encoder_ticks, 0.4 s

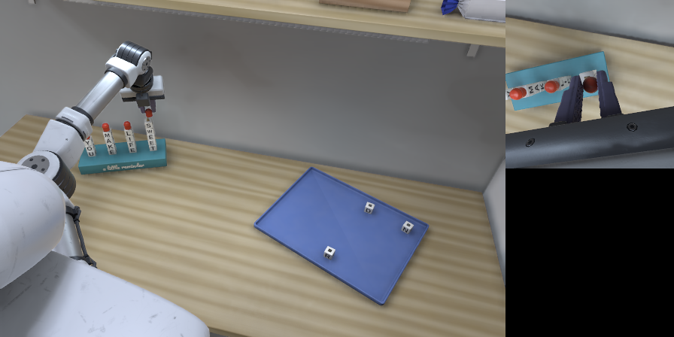R joints -56 100 81 58 100 83 -33, 894 340 195, 35 21 -91, 51 -86 0, 19. Torso joints 570. Base. Camera 91 -289 867, 69 26 -68, 36 -93 2
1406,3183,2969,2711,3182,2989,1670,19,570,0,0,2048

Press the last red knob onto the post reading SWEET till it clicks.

1407,3183,2970,2695,3183,2985,1685,0,570,0,0,2048
